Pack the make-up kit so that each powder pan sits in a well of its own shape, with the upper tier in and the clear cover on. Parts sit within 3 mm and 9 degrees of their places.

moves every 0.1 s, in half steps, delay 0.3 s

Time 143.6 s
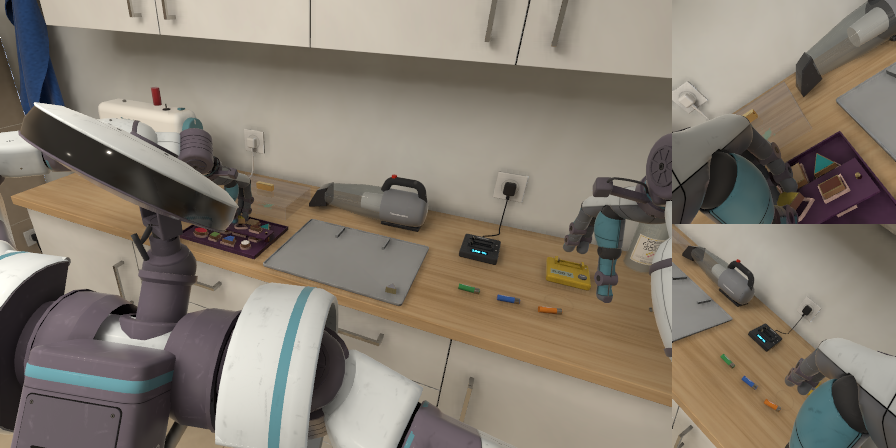C528 R611598399500600500516500599119t521486652i530630654m506630655e602622293 L437640516500600501465501406011t521457653i534425654m509427654e318580453

L498518501
L499516498
L499512498t501492498i499507498m500502499
L500506500t500497500i500502500m500501500
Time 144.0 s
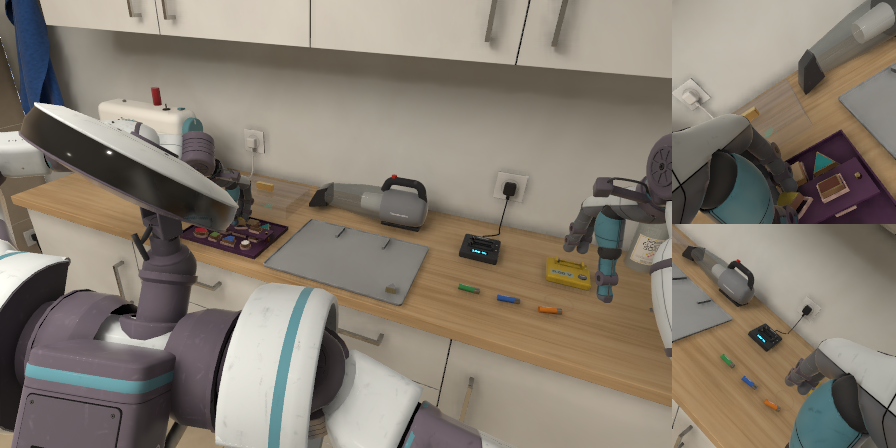C528 R611598399500600500516500599119t521486652i530630654m506630655e603622293 L437641516499600502468502405011t521457653i534425654m509427654e318580454

Lt500501500i500499500m500499500
L500506500
L500504500t500500499i499499499m500498500
L500498500t500500499i500499500
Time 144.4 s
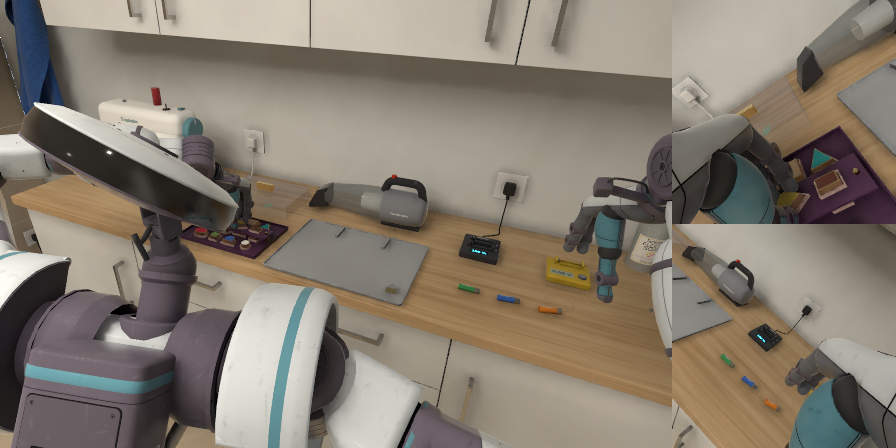C528 R611598399500600500516500599119t521486652i530630654m506630655e603622293 L437644516499600503468502405011t521457653i534425655m509427653e318581454

L500492500t500503500i500497500m500495501
L502480499t500505500i500495500m500493501
L509472495t500502500i500498500m500497501
L528476484t501504500i500498500m500497500
